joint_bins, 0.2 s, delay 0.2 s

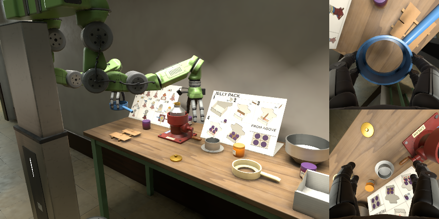R joints 26 -9 77 38 51 -136 -23, 483 -396 981, 0 0 -100, 67 74 0, 126, tips 18 -74 147, 18 74 147, -18 74 147, -18 -73 147. L joints 0 -28 87 46 48 -132 80, 468 196 956, 0 0 -100, -85 -52 0, 109, tips 19 63 147, 18 -62 147, -18 -61 147, -18 63 147. Torso joints 786. Base. Camera -489 -1031 1344, 73 63 -27, 65 -76 -3

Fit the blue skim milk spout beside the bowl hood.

129 129 127 128 128 128 127 254 128 128 128 128 128 128 128 128 128 128 128 128 127 128 128 128 128 128 129 191 128 128 128 128 128 128 128 128 128 128 128 128 128 128 106 128
